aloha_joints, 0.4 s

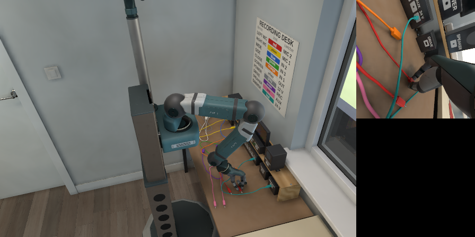R joints 26 84 130 -78 -36, 334 -141 16, 2 -41 -91, 100 4 1, 1, tips 15 35 125, 15 60 127, 7 43 74. Torso joints 772. Base. Camera -76 -1004 1219, 11 79 -60, 98 -20 -9
[0.451, 1.474, 2.261, -1.355, -0.634, 0.01, 0.015, 0.035, 0.125, 0.015, 0.060, 0.127, 0.007, 0.043, 0.074, 0.772, 0.000, 0.000, 0.000]

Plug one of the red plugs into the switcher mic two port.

[0.452, 1.477, 2.258, -1.347, -0.636, 0.00, 0.016, 0.043, 0.123, 0.017, 0.048, 0.124, 0.007, 0.043, 0.071, 0.772, 0.000, 0.000, 0.000]
